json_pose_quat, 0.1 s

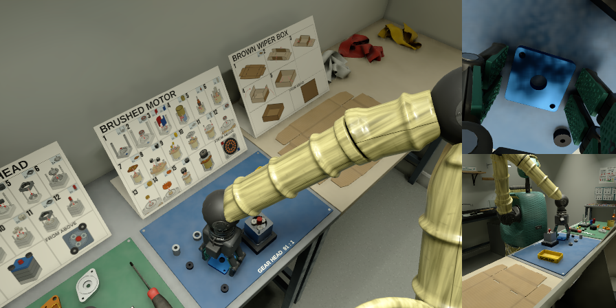R 507 -9 19, 1 0 -100, -82 -57 -1, 69. Camera 113 147 890, 61 -28 -74, -40 -92 1
{"arm": {"position": [0.507, -0.009, 0.019], "rotation": [0.005, -0.886, 0.463, -0.005], "gripper": 0.069}}

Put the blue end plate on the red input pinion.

{"arm": {"gripper": 0.049}}
